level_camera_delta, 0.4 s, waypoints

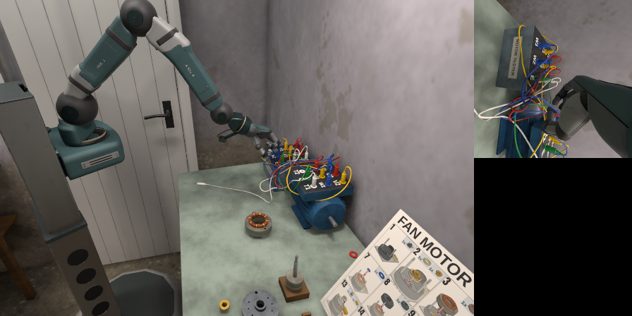R 116 473 863, 51 72 -47, 69 -2 72, 9, tips 18 30 107, 18 64 108, 6 43 75. Base. Camera 657, -2 49 87, 100 3 0

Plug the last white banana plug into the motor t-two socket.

R365579550502490518501t500500500i500499500m500500500 B500500500
